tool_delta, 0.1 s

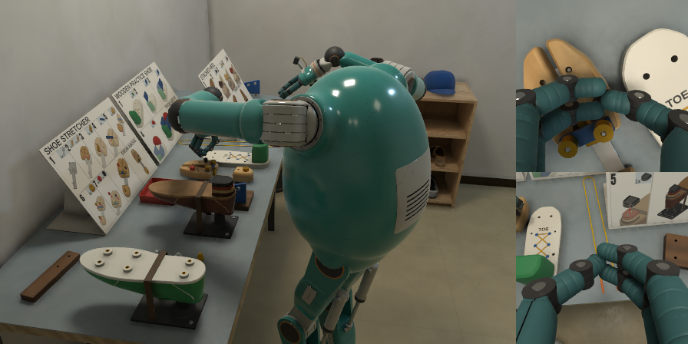R 93 613 1737, -75 64 16, 21 0 98, 0, tips 0 -5 145, 12 4 146, -12 4 146. L -199 773 1559, -19 97 18, 72 1 69, 0, tips 0 8 130, 12 -5 131, -12 -5 131. Base. Camera 834, 0 48 88, 100 0 0

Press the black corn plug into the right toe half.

R500500500t500501499i500498499m500499500 L503499500500507500500t500494496i500505497m500505497 B500500500
